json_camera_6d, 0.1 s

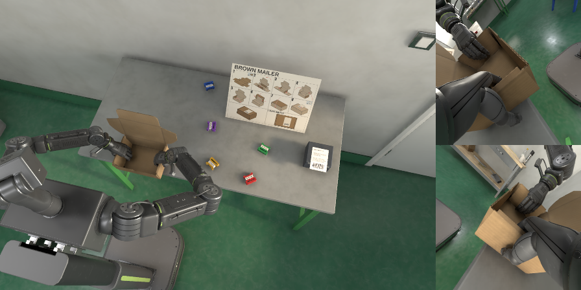R -271 101 1532, 0 40 92, -97 -24 10, 9, tips 12 31 102, 18 52 105, 2 53 104, -10 53 102, -24 52 92. L -481 62 1566, -12 39 91, -97 -25 -2, 49, tips 13 -9 104, 17 -72 105, 4 -69 105, -11 -68 103, -23 -67 91. Base. Camera 2237, -3 -41 -91
{"right": {"position": [-0.271, 0.101, 1.532], "rotation": [-0.257, 0.884, -0.390, -0.966, -0.236, 0.100], "gripper": 0.009, "thumb": [0.012, 0.031, 0.102], "index": [0.018, 0.052, 0.105], "middle": [0.002, 0.053, 0.104], "ring": [-0.010, 0.053, 0.102], "little": [-0.024, 0.052, 0.092]}, "left": {"position": [-0.481, 0.062, 1.566], "rotation": [-0.223, 0.886, -0.408, -0.967, -0.253, -0.022], "gripper": 0.049, "thumb": [0.013, -0.009, 0.104], "index": [0.017, -0.072, 0.105], "middle": [0.004, -0.069, 0.105], "ring": [-0.011, -0.068, 0.103], "little": [-0.023, -0.067, 0.091]}, "base": [0.000, 0.000, 0.000]}

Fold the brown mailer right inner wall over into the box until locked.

{"right": {"position": [-0.266, 0.105, 1.537], "rotation": [-0.265, 0.880, -0.394, -0.962, -0.271, 0.042], "gripper": 0.000, "thumb": [0.018, 0.064, 0.083], "index": [0.017, 0.030, 0.095], "middle": [0.003, 0.043, 0.101], "ring": [-0.010, 0.049, 0.101], "little": [-0.023, 0.049, 0.092]}, "left": {"position": [-0.481, 0.063, 1.569], "rotation": [-0.223, 0.885, -0.408, -0.965, -0.259, -0.034], "gripper": 0.048, "thumb": [0.013, -0.010, 0.104], "index": [0.017, -0.072, 0.105], "middle": [0.004, -0.069, 0.105], "ring": [-0.010, -0.067, 0.103], "little": [-0.023, -0.068, 0.092]}, "base": [0.000, 0.000, 0.000]}
